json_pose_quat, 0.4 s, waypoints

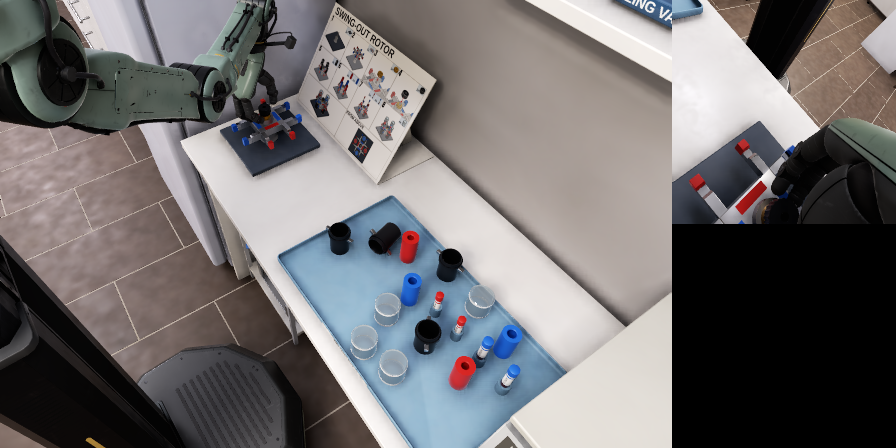R 547 396 117, 34 6 -94, -92 -18 -34, 42, tips 19 25 148, 31 87 150, 8 87 150, -14 48 80. Base. Camera 91 -565 949, 36 51 -79, 81 -59 -2
{"arm": {"position": [0.547, 0.396, 0.117], "rotation": [0.134, -0.760, 0.626, -0.111], "gripper": 0.042, "thumb": [0.019, 0.025, 0.148], "index": [0.031, 0.087, 0.150], "middle": [0.008, 0.087, 0.150], "ring": [-0.014, 0.048, 0.080]}, "base": [0.000, 0.000, 0.000]}

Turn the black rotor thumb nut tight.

{"arm": {"rotation": [0.133, -0.757, 0.629, -0.112], "gripper": 0.029, "thumb": [0.020, 0.031, 0.148], "index": [0.031, 0.079, 0.150], "middle": [0.009, 0.077, 0.149]}}
